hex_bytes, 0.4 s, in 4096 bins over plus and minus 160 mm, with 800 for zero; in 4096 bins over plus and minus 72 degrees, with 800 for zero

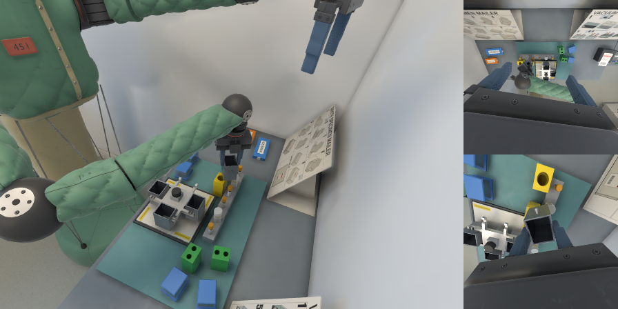R 55 557 561, 1 100 0, 98 -1 18, 45. L 172 131 411, 0 100 0, -56 0 -83, 110. Base. Camera 740, 7 68 73, 99 -11 0

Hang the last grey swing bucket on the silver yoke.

84C3317F88098053DFA427FA7FA7FD800800800000800800800
